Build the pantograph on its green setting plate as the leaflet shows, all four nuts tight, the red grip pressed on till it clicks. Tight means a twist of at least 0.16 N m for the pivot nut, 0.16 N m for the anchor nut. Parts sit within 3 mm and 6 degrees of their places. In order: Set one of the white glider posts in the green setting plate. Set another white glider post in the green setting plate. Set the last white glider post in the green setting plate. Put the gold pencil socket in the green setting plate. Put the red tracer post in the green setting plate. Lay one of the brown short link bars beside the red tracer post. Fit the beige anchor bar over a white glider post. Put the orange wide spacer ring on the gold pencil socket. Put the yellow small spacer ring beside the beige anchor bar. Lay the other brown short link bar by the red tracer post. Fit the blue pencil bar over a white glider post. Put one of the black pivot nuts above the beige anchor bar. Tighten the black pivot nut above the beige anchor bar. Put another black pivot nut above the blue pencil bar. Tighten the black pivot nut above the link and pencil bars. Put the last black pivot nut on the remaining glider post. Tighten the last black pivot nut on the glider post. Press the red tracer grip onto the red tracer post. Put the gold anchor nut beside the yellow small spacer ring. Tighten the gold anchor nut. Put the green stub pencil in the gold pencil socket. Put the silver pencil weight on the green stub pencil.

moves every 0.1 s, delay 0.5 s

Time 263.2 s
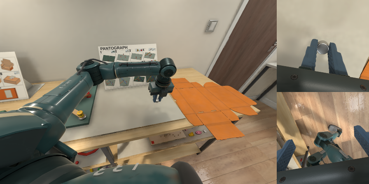C539 R620582237500600500517500402110e615536162 L521590350497598518598500521020e448543335

L450490526
L450490526
L450490526
L450490526
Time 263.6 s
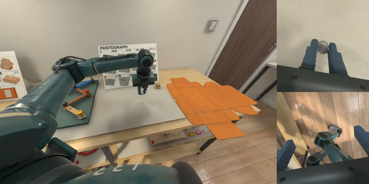C539 R620581237500600500517500402110e615536162 L500586361496598518598500521020e429541332

L450490525
L450489526
L449489526e483495489
L449490526e486493490
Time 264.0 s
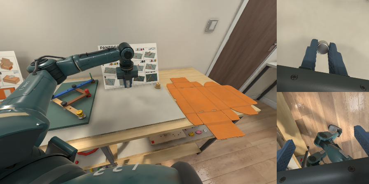C539 R621581237500600500517500402110e615537163 L478581372497598517598500521020e415539327

Re500499500 L450490526
L451490525
L451490525
L450491526
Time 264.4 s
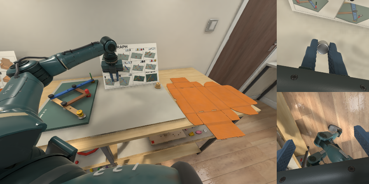C539 R621581237500600500517500402110e615537163 L457577382497598517598500521020e406539322

L450490526
L452490525
L459491522
L467492518
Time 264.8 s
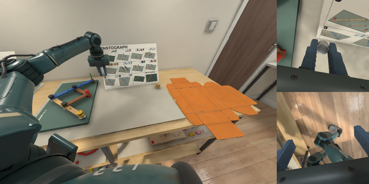C539 R621582237500600500517500402110e615537163 L436574393497599517598500521020e403537319

L478495512
L490497506
hold
hold
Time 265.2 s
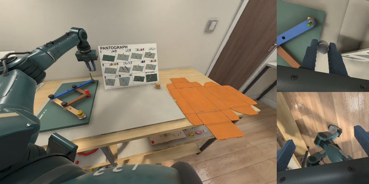C539 R621582237500600500517500402110e615537162 L416570402497599517598499521020e407535321

hold
L501508499
L502515498
L502518497
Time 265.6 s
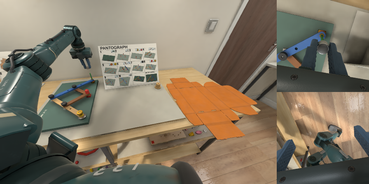C539 R621582237500600500517500402110e615537162 L410568405497598517598500521020e410533323

L501517497
L500512499
L499506501
L499503503
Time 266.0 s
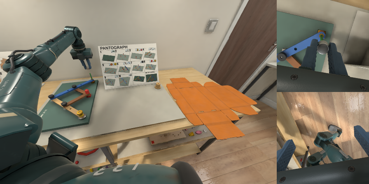C539 R621582237500600500517500402110e615537162 L411572405496598517598500521020e409535323

L499503502
L499503501
L500503500
L501504500
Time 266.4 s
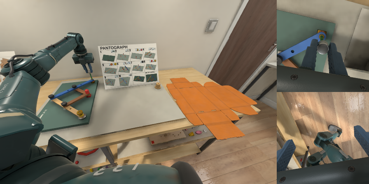C539 R621582237500600500517500402110e615537162 L411577405496598517598500521020e407537322

L500505500
L500505500
L500504500
hold
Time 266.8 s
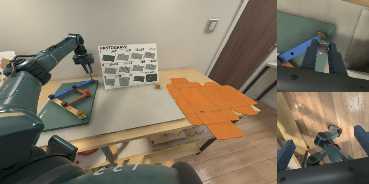C539 R621582237500600500517500402110e615537163 L410578405496598517598500521020e407538322

hold
hold
L500500500500500500515
L500500500500500500514
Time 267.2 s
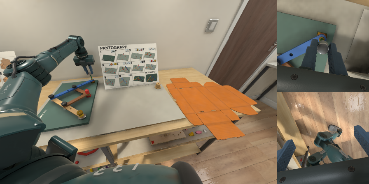C539 R621582237500600500517500402110e615537162 L411580405496598517598500521020e407539322

hold
hold
hold
hold
hold
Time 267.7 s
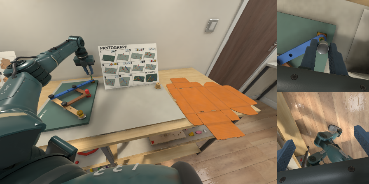C539 R621582237500600500517500402110e615537163 L411580405496598517598500521031e407539322

L500500501500500500477
hold
hold
hold
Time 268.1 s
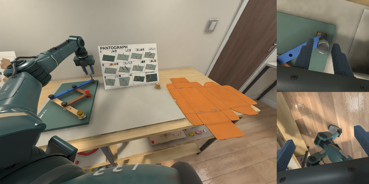C539 R621582237500600500517500402110e615537163 L411580405496598517598500521034e407539322

hold
L499500498
L497500496
L498500496
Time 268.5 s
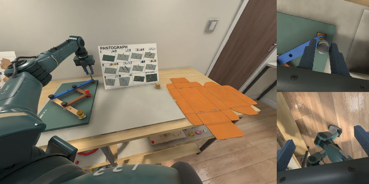C539 R621582237500600500517500402110e615537162 L411580406496598517598500521021e407539322

L502500499
hold
L502500503
L499500503
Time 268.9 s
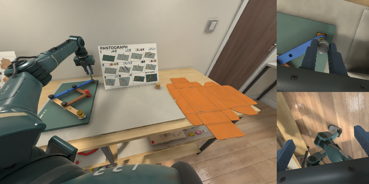C539 R620582237500600500517500402110e615537162 L410580405496598517598500521020e406539322

L498500503
L497500500
L498500499
L499500498
